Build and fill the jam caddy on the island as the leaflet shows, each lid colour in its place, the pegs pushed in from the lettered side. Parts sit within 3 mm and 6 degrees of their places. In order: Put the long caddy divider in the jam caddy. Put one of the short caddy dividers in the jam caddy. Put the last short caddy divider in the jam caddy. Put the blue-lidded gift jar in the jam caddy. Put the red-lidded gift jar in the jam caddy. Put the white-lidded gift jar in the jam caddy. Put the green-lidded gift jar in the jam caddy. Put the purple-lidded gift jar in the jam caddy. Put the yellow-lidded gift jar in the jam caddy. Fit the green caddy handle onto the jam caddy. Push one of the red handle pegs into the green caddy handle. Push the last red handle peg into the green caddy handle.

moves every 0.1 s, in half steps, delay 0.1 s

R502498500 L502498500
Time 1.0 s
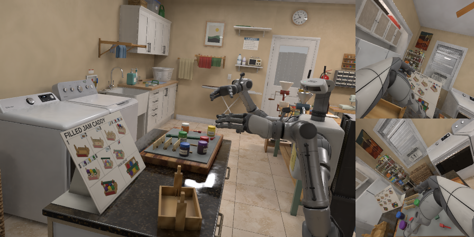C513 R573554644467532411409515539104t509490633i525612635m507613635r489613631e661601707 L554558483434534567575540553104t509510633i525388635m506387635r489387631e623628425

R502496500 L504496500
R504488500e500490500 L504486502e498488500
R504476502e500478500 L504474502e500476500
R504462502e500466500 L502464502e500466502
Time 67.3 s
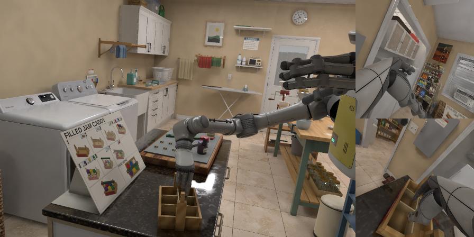C513 R519615468499599487503487401028t514520634i516582636m507547580r489543571e587570550 L556509367425534556566540564104t509510633i525388635m506387635r489387631e633578319

R504394524500502506500t499494500
R508404548503504514500
R510432575504506524500
R512466597505508532500
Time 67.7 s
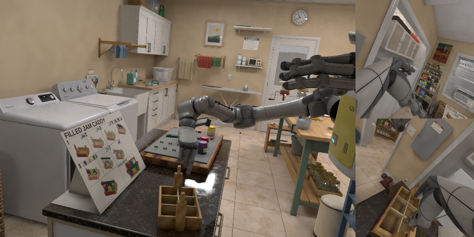C513 R519594475491599489502489401039t512513634i516589636m507547580r489543571e589563561 L556509366425534556566539564104t509510633i525388635m506387635r489387631e633578319

R511492611505510534500
R511502615505510532500
R509506614504508528500
R509506612504508524500
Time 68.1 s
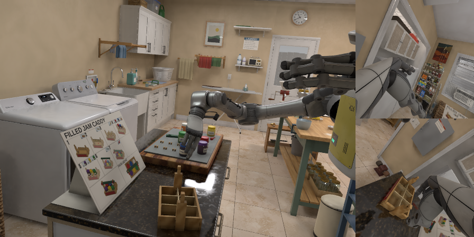C513 R520592497468594493497492400039t512513634i516589636m507547580r489543571e603567579 L556509367425534556566540564104t509510633i525388635m506387635r489387631e633578319

R509506612504508522500
R509506612506508522500
R507508614506508522500
R507508614506510520500
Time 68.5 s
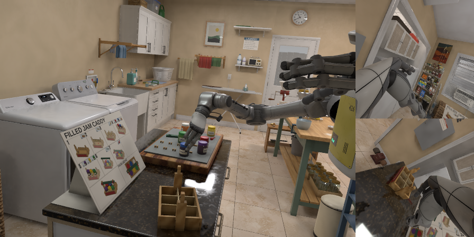C513 R520593520453588499493495400039t512513634i516589636m507547580r489543571e617568592 L556509367425534556566540564104t509510633i525388635m506387635r489387631e633579319

R507508614506510520500
R509508612506508520500
R509510610508508521500e567492539
R509512608508510521500e565496533
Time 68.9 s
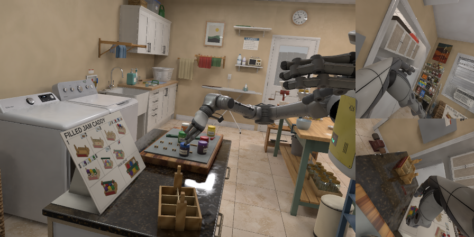C513 R521595543441580505487497401039t512513634i516589636m507547580r489543571e632568601 L556509367425534556566540564104t509510633i525388635m506387635r489387631e633579319

R508516596508510519500
R506524578507508515500
R504526552505504512500
R504526526502502506500
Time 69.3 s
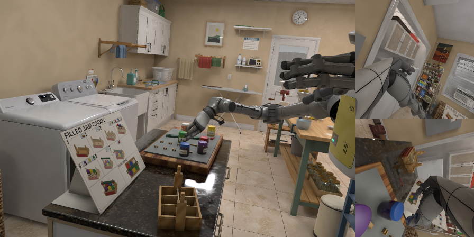C513 R521598562432572512482500402039t512513634i516589636m507547580r489543571e642569605 L556509367425534556566540564104t509510633i525388635m506387635r489387631e633579319

R503516508
hold
hold
hold
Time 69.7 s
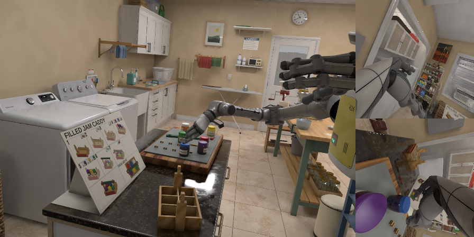C513 R521601564431571513481500402039t512513634i516589636m507547580r489543571e643570605 L556509367425534556566540564104t509510633i525388635m506387635r489387631e633579319

hold
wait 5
R502514502t501505500i500497500
R502528502t501506500i500496500
R502532500
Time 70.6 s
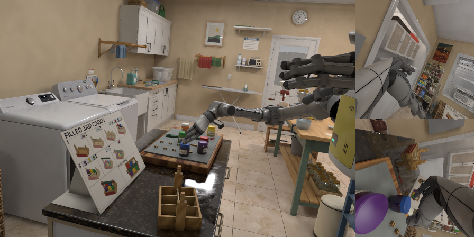C513 R521604564431571513481500402035t513516634i516586636m507547580r489543571e643572605 L556509367425534556566540564104t509510633i525388635m506387635r489387631e633579319

R502524500i500495500
R502512502t500501500i500495500
Rt500502500i500494500
Rt501503500i500494500
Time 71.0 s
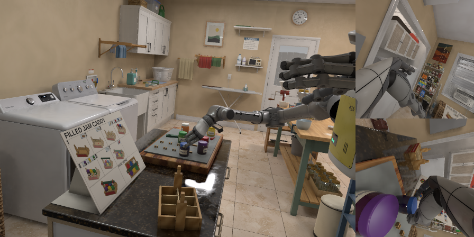C513 R521608564431571513481500402030t513519634i516581636m507547580r489543571e643573604 L556509367425534556566540564104t509510633i525388635m506387635r489387631e633579319

Rt501504500i500498500
Rt501508499i501490498m500500499
Rt502526494i503473492m500500497r500500497
R502496500t504542485i506458482m500500496
R502480500t505546482i507455480r500500497
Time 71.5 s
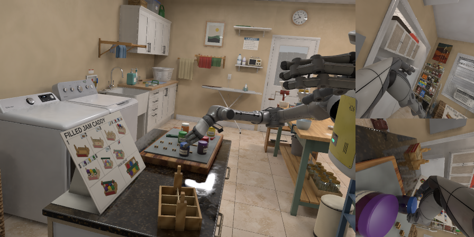C513 R521608564431571513481500402026t514521634i516578635m507547578r489543570e643573604 L556509367425534556566540564104t509510633i525388635m506387635r489387631e633579319

R502458500t505547481i507454479m500500497r500500497
R502432496t505546482m500500497r500500497
R503414486t505544482m500500497r500500497
R499408460500496500500t504543483i507451478m500500497r500501497
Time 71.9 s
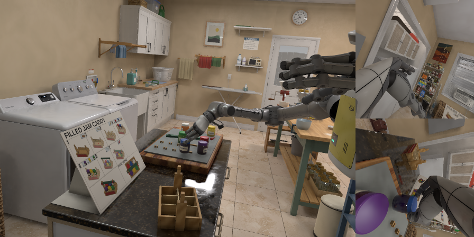C513 R521598563430571513481500402024t514523634i517580635m507547574r489543566e642568606 L556509367425534556566540564104t509510633i525388635m506387635r489387631e633579319

R493416434500492500500t504543483m500500497r500501497
R487446409500490500500t504543483m500500497r500501497
R485474393500490500500t504543482m500500497r500501497
R486490383500490500500t504543482m500500497
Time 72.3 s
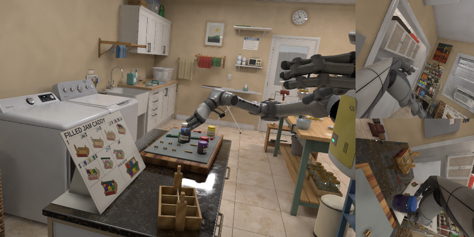C513 R519585548430571510486500401024t514523634i517580635m507547571r489545562e632566602 L556509367425534556566540564104t509510633i525388635m506387635r489387631e633578319

R486492383500488500500t504543482m500501498r500501499
R487492385498488500500t504543483m500501498r500502499
R487494385498488500500t504542483
R487494385498488500500t504542483
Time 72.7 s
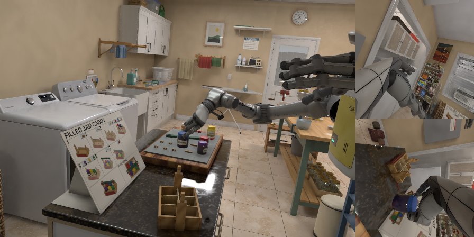C513 R515584524430571504494500400024t514524634i517580635m507548568r489546560e618569592 L556509367425534556566540564104t509510633i525388635m506387635r489387631e633578319

R487494385500488500500t504542483
R487492385500488500500t504542483
R487492385498488502500t504542483
R489492387498490502500t504542483
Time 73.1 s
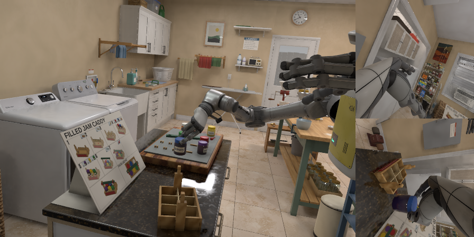C513 R512583500430572499502500400024t514524634i517580635m507548567r489547560e605571579 L556509367425534556566539564104t509510633i525388635m506387635r489387631e633578319

R489494387498490500500t504542483
R487494387500488500500t504542483e445504416
R487498389500488500500t504542483e451502416
R490518400498490500500t504542483
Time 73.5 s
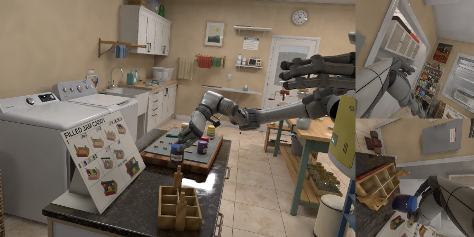C513 R508582476431572493510500401024t514524634i517580635m507548567r489547560e593571563 L556509367425534556566540564104t509510633i525388635m506387635r489387631e633578319

R491542418498492502500t504542483
R496566446t504542483
R500578472t503542483
R503582492500498500500t503542483
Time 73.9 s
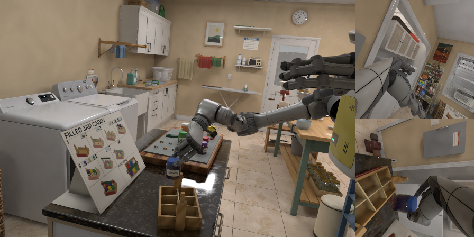C513 R506595459431572490515500401024t514524634i517580635m507548567r489547560e592577553 L556509366425534556566539564104t509510633i525388635m506387635r489387631e633578319

R502574502t503542483
R502554504t503542483
R504532502t503542483
R504514502t503542483
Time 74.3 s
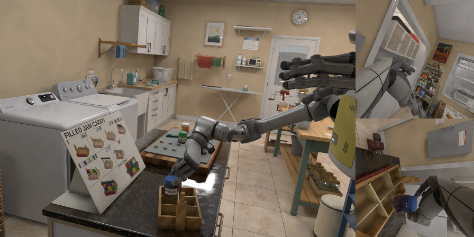C513 R506607459431572489515500401024t514524634i517580635m507548567r489547560e595582551 L556509367425534556566540564104t509510633i525388635m506387635r489387631e633578319

Rt503542483
Rt503542483
Rt503542483
R504496502t503542483
Rt503542483
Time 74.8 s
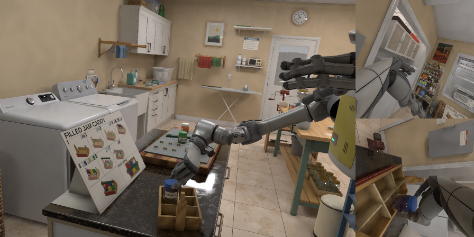C513 R506608459431572489515500401024t514524634i517580635m507548567r489547560e595583551 L556509367425534556566540564104t509510633i525388635m506387635r489387631e633578319

Rt503542483
Rt503542483
R502504504t503542483
R500518506t503542483
R500532506502500502500t503542483
R502542504t503542483
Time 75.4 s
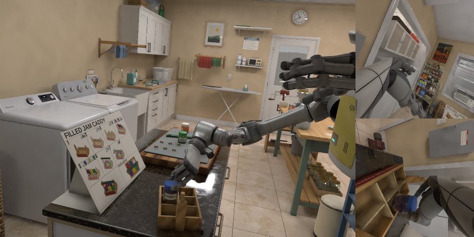C513 R506611460431571490515500401024t514524634i517580635m507548567r489547560e596584551 L556509367425534556566540564104t509510633i525388635m506387635r489387631e633578319

R504542502t503542483
R504534502t503542483
R504520502t503542483
Rt503542483
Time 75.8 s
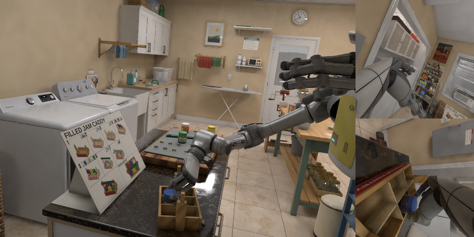C513 R506619460431571490515501401024t514524634i517580635m507548567r489547560e597587550 L556509367425534556566540564104t509510633i525388635m506387635r489387631e633578319

Rt503542483
Rt503542483
Rt503542483
R502498502t501523494i503473493
R502500502t500501500i500499500
Rt500499500i500501500
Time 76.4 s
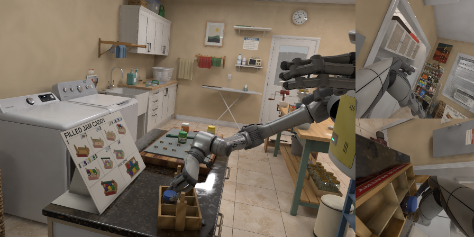C513 R506619460431571490515501401027t514522634i517581635m507548567r489547560e598588550 L556509367425534556566540564104t509510633i525388635m506387635r489387631e633578319

hold
Ri500501500
Rt500500499i500501500
Rt499497499i500505500m500500501r500500501
Rt499491500i500509500m500499506r500498505
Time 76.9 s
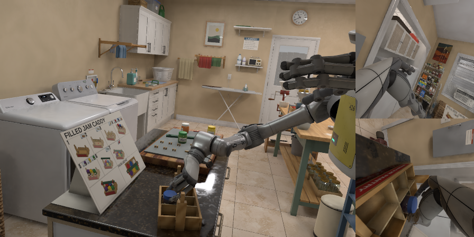C513 R506619460431571490515501401030t514520633i517584635m507548567r489547560e598588550 L556509367425534556566540564104t509510633i525388635m506387635r489387631e633578319

Rt498489500i500509500m500498508
Rt499494501i500504500m500498508r500499506
R502490502m500500506r500499506
R502474502i499498500m500501505r500499505
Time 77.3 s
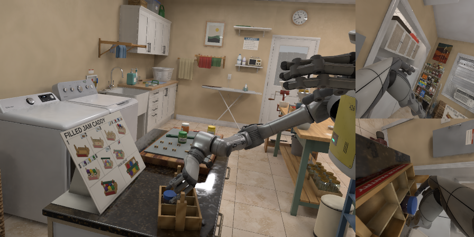C513 R506619460431571490515501401042t512511634i517591635m507546577r489545567e597587550 L556509367425534556566540564104t509510633i525388635m506387635r489387631e633578319

R502450502t500501500r500498504
R504426504t500501500i500498500r500499502
R507412515500502498500
R513406535500506496500
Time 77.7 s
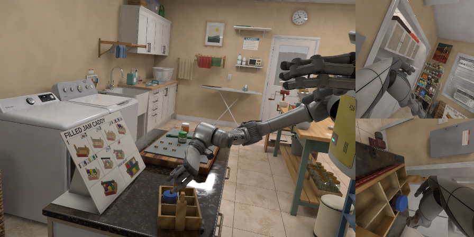C513 R507604462431572490514501401040t512512634i516589635m507547580r489543571e595582553 L556509367425534556566540564104t509510633i525388635m506387635r489387631e633578319

R521416561500510494500e502470544
R529444586499514492500
R532472604501516490500
R535490610501518490500
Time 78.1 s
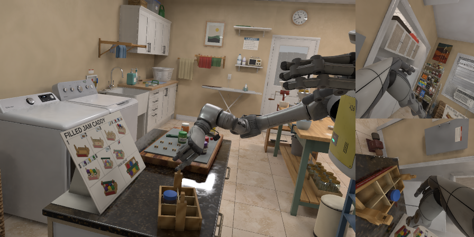C513 R511594477434575496506500400040t512512634i516589635m507547580r489543571e598578565 L556509367425534556566540564104t509510633i525388635m506387635r489387631e633578319

R535498612499518490500
R535502612499518490500
R535500612499518490500
R537502609499518488500
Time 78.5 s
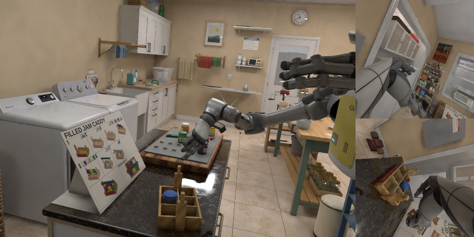C513 R518594499438579504494500400040t512512634i516589635m507547580r489543571e609577580 L556509367425534556566540564104t509510633i525388635m506387635r489387631e633579319

R537502611499518488500
R535502614499518490500
R535502614499516490500e563488555
R535502612497516490500e564486551
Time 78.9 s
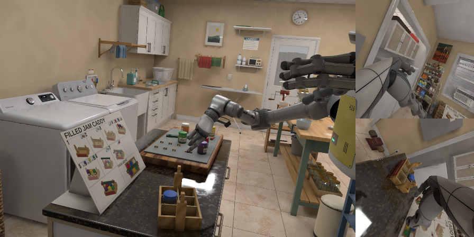C513 R525594522445583510482500402040t512512634i516589635m507547580r489543571e622574593 L556509367425534556566540564104t509510633i525388635m506387635r489387631e633579319

R535502612497518490500
R535502612497518490500
R535502612497518490500
R535502610497518490500
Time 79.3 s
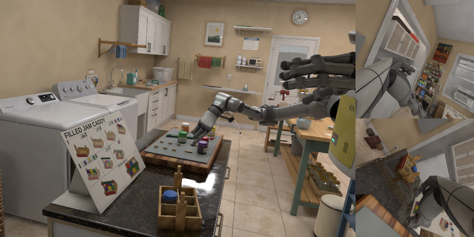C513 R533595548453587515468499405040t512512634i516589635m507547580r489543571e637569603 L556509367425534556566540564104t509510633i525388635m506387635r489387631e633579319

R535502610497518490500
R535502610497518490500
R535500612497518490500
R535502610495518490500
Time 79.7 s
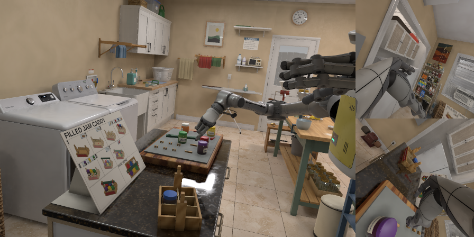C513 R539596568460590518458499409040t512512634i516589635m507547580r489543571e650562610 L556509367425534556566540564104t509510633i525388635m506387635r489387631e633579319

R533502610495518490500
R533504608497518490500
R530506598497516490500
R527512582497514490500
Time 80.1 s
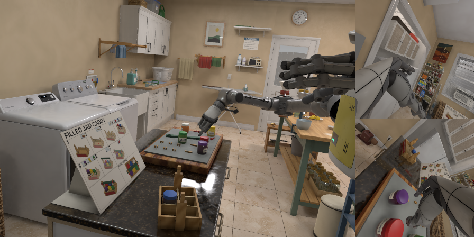C513 R547597591469593519446499416040t512512634i516589635m507547580r489543571e659556613 L556509367425534556566540564104t509510633i525388635m506387635r489387631e633579319

R519518559498510494500
R513520533500506496500
R507516513
hold
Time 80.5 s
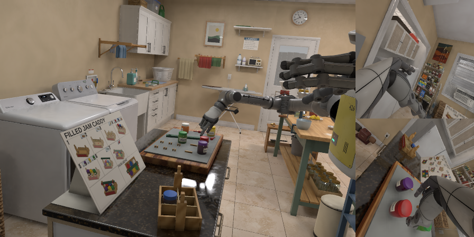C513 R549601598472594519443500418040t512512634i516589635m507547580r489543571e662555614 L556509367425534556566540564104t509510633i525388635m506387635r489387631e633579319

hold
R502498498
hold
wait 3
R500498498
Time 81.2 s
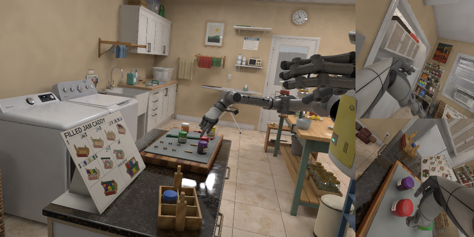C513 R549601598472594520443500418040t512512634i516589635m507547580r489543571e662556614 L556509367425534556566540564104t509510633i525388635m506387635r489387631e633579319

hold
hold
hold
R504512502i500497500
R504528502t500502500i500495500
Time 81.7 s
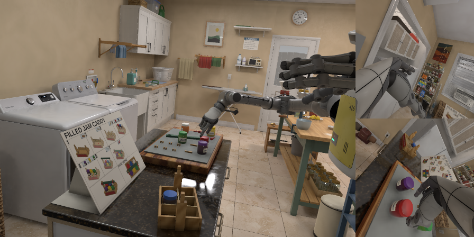C513 R548602598472594520443500418040t512512634i516589635m507547580r489543571e662556614 L556509367425534556566540564104t509510633i525388635m506387635r489387631e633579319

R504532502i500495500
R502524502i500495500
R502512502t501502500i500495500
R504504500i500495500
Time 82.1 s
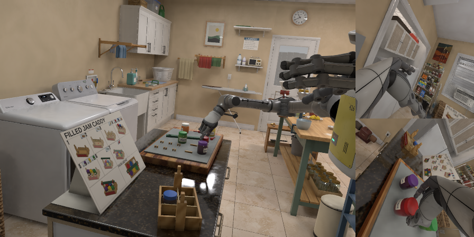C513 R548607598472594520443500418034t513515634i516581636m507547580r489543571e662559613 L556509367425534556566540564104t509510633i525388635m506387635r489387631e633579319

Rt501502500i500495500
Rt501503500i500495500
Rt501504500i500499500
Rt501504500i500501500
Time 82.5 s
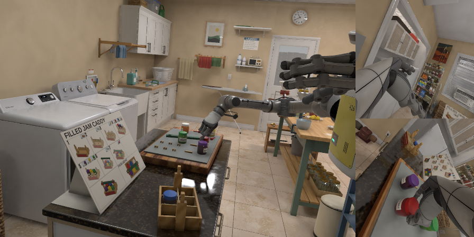C513 R549607598472594520443500418030t513518634i516580636m507547580r489543571e662559613 L556509367425534556566540564104t509510633i525388635m506387635r489387631e633579319

Rt501508499i501490498
Rt502525495i504472492m500500497r500500497
R502496500t504541487i506457482
R502480500t505546484i507455479m500500496r500500497
R502462498t505547482i506455478m500500497r500500497
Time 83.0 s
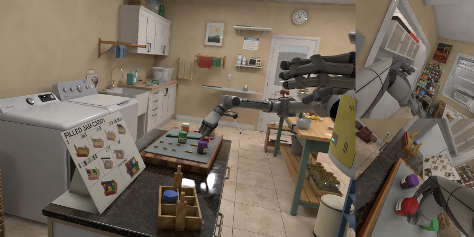C513 R549606598472594519443500418026t513519634i518576635m507547577r489543568e662558613 L556509367425534556566540564104t509510633i525388635m506387635r489387631e633579319

R500436494t505547482m500500497r500500497
R499418486t505546482i507454478m500500497r500500497
R491410463t505544483m500500497r500501497
R485420435t505543484i508451477m500500497r500501497
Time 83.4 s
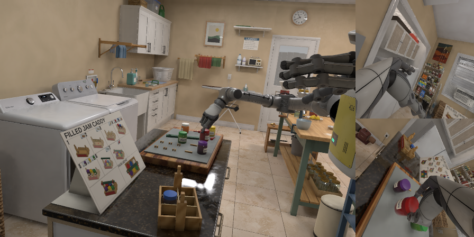C513 R548592595472594520443500418025t514522633i517579635m507548573r489544565e660552614 L556509367425534556566540564104t509510633i525388635m506387635r489387631e633579319

R477444410500502500500t504543484m500500497r500501497
R474468396t504543484m500500497
R471486390t504543484m500500497r500501498
R471492390t504543484m500501498
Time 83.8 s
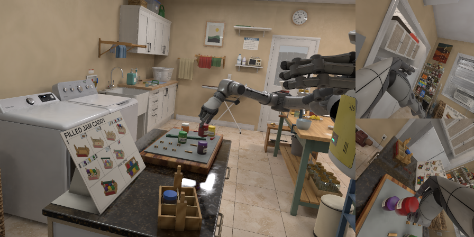C513 R542584575473594520442501419025t514522634i516578635m507548569r489545561e650553612 L556509367425534556566540564104t509510633i525388635m506387635r489387631e633578319

R473496390498502500500t504543484r500501499
R473494388t504543484m500501499r500501499
R473494390t504543484
R473494388t504543484
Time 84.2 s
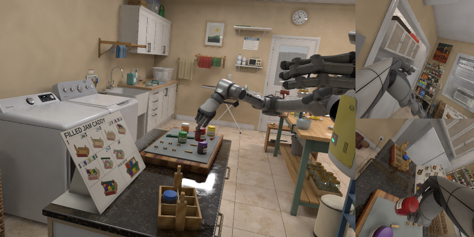C513 R536584552473594520441500419026t514522634i516578635m507549568r489546560e635559606 L556509367425534556566540564104t509510633i525388635m506387635r489387631e633578319

R473496390500502502500t504543484
R473494390t504543484
R473494390t504543484
R473494390498502500500t504543484
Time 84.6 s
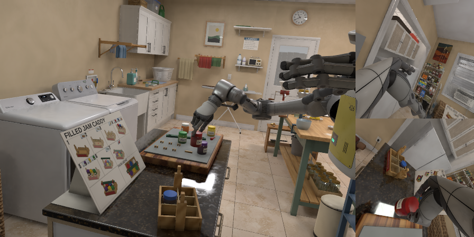C513 R529583529473594521440501420026t514522634i516578635m507549567r489546560e618563595 L556509367425534556566540564104t509510633i525388635m506387635r489387631e633578319

R473494390t503543484
R473494392t503543484
R473494392t503543484
R473496392498502502500t503543484
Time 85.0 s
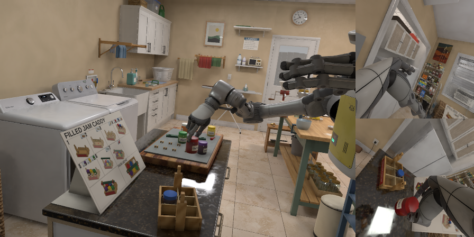C513 R523583507474594520439500421026t514522634i516578635m507549567r489546560e603565580 L556509367425534556566539564104t509510633i525388635m506387635r489387631e633578319

R473496390t503543484
R473494392t503543484
R473492392t503543484
R473494392500502502500t503543484
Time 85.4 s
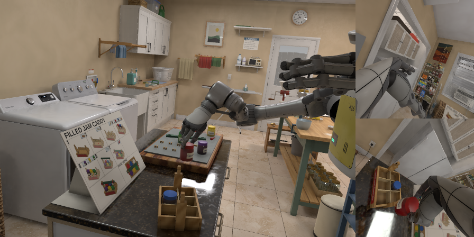C513 R517582484474594520438500421026t514522634i516578635m507549567r489546560e590565562 L556509367425534556566539564104t509510633i525388635m506387635r489387631e633578319

R473496392t503543484
R471494392t503543484
R473498394498502502500t502543484
R474504398t502543484
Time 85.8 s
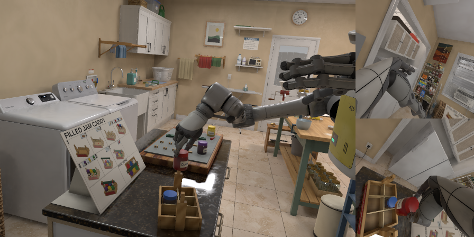C513 R511582461475594521437500422026t514522634i516578635m507549567r489546560e581562542 L556509367425534556566540564104t509510633i525388635m506387635r489387631e633578319

R479526409t502543484
R482546425t502543484
R488566451t502543484
R494576474t502543484
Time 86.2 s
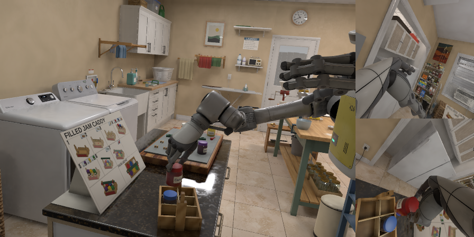C513 R506591444475594521437500423026t514522634i516578635m507549567r489546560e580564526 L556509366425534556566539564104t509510633i525388635m506387635r489387631e633578319

R499578492t502543484
R502570502t502543484
R502550504t502543484
R502530502t501543484
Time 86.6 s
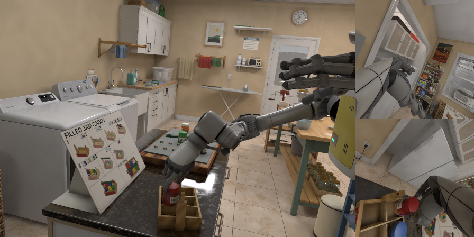C513 R506605443474594521437500423026t514522634i516578635m507549567r489546560e583571525 L556509367425534556566540564104t509510633i525388635m506387635r489387631e633578319

R502514502t501543484
Rt501543484
Rt501543484
Rt501543484
Rt501543484
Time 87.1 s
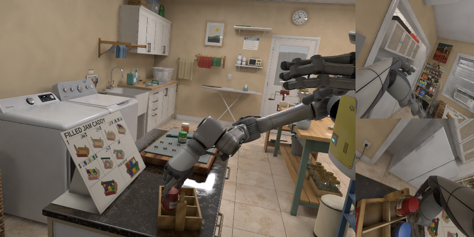C513 R506607443474594521437499423026t514522634i516578635m507549567r489546560e583573525 L556509367425534556566540564104t509510633i525388635m506387635r489387631e633578319

R504496502t501543484
R504498502t501543484
R504510504t501543484
R504524506500500498500t500543484
R504538506t500543484
